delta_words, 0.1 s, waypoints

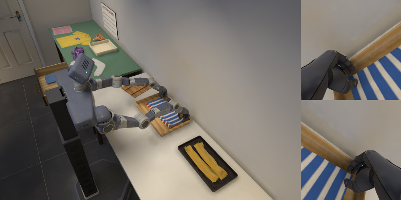R 272 1311 1270, 1 100 1, 86 -1 50, 20, tips 15 30 124, 21 64 125, 4 64 126, -12 65 122, -28 67 109. L 120 1310 1532, 1 100 1, -87 1 -50, 20, tips 15 -29 124, 21 -64 125, 4 -63 125, -13 -65 121, -28 -67 109. Base. Camera 2159, 0 66 75, 100 0 0

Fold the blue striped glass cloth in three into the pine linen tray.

R right 4 away 2 tipaway 0 open 1t500500500i500502500m500500500r500499500l500500500 L right 4 away 2 tipaway 0 open 1t500500500i500499500m500499500r500500500l500501501 B500500500
